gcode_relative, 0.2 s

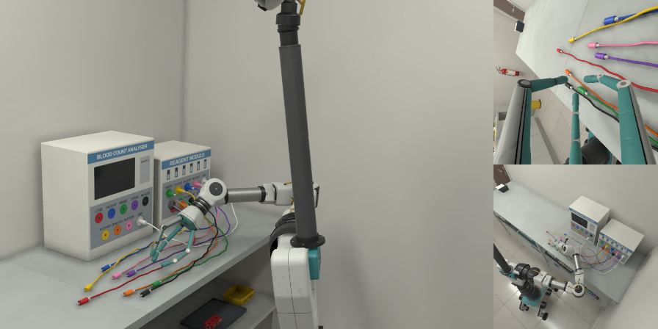R 495 -205 976, 43 67 -61, -33 -51 -80, 38, tips 0 -25 199, 22 13 199, -22 13 200. Base. Camera -2 1280 1660, 15 -96 -23, -98 -17 6

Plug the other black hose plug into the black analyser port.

G91 G1 X-6.2 Y27.7 Z-12.1 A-0.3 B0.1 C6.9 S38.6
